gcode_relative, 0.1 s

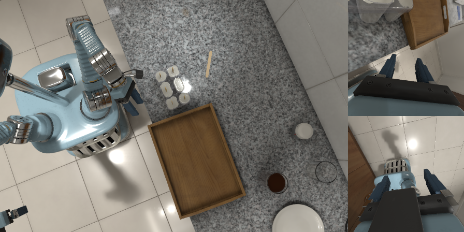R 424 -203 934, 0 0 -100, 0 -100 0, 94. L 221 386 957, 70 17 -70, 67 -50 55, 52. Camera 409 459 2004, -10 4 -99, 38 93 0

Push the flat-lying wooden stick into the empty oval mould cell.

T2 G91 G1 X-20.1 Y16.5 Z1.2 A7.1 B0.9 C0.6 S52.4
